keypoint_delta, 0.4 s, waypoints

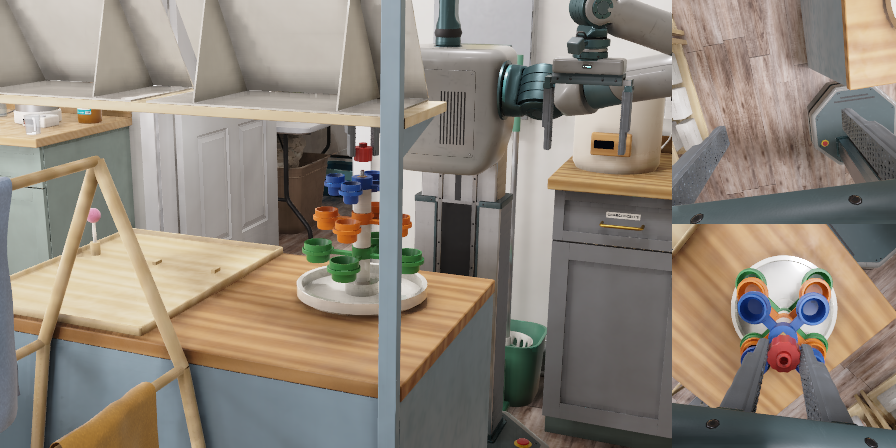R 51 321 1765, -1 100 0, 97 1 24, 35. L 473 315 1762, 0 100 0, -91 0 42, 128. Base. Camera 618, 0 26 97, 100 0 0

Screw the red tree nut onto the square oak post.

R499506500511501502492500498 L500500500500500500500500500 B500500500
